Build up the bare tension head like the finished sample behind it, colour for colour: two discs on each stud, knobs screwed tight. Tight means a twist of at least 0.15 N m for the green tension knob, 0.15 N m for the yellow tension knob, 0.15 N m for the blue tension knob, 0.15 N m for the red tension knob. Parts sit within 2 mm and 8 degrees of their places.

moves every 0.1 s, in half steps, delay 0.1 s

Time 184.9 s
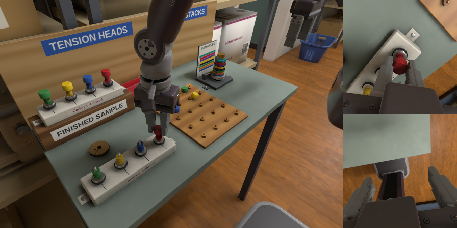C539 R609566425500600500574500567094e639451399 L496598349500600500592500460025e532482336

L503498500500616500500
L503498500500616500500
L503498500502608499500
L503498500502570499500
L502498499500528500500
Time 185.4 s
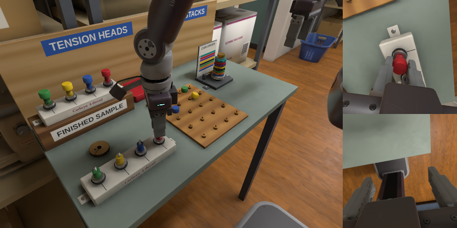C539 R609566425500600500574500567094e639451399 L496598349500600500517500401025e532482336

hold
hold
L503498500500498500510
L503498500500498500509
hold
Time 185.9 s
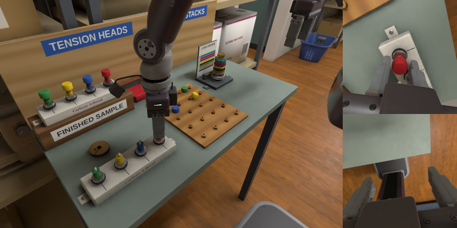C539 R609566426500600500574500567094e639451399 L496598349500600500512500401035e532482336

hold
L503498498500494500500
L503498498500454500500
L502498499498412501500
L503498500498390501500
L503498500500384500500
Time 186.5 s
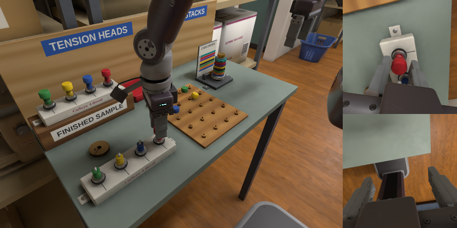C539 R609566426500600500574500567094e639451399 L496598349500600500542500409034e532482336

L502498499500384500500
L502498499498384501500
L503498500498384501500
L503498500500384500500
L502498499500386500500
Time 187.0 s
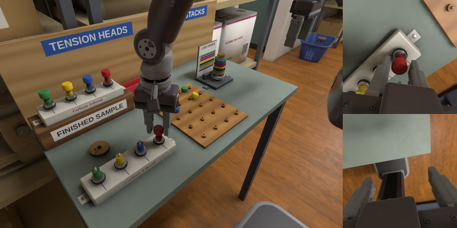C539 R609566426500600500574500567094e639451399 L496598349500600500600500490034e532482336

L502498499500384500500
L502498499498384501500
L503498500498384501500
L503498500500386500500
L502496499500386500500
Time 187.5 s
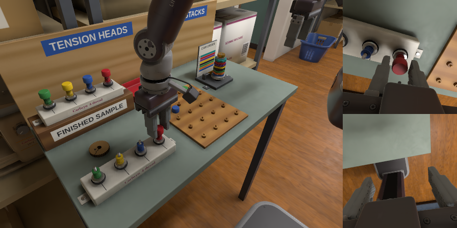C539 R609566426500600500574500567094e639451399 L496598349500600499559500581034e532482336

L502498499500384500500
L503498500500384500500
L503498500498384501500
L502498499498384501500
L502498499501384502500
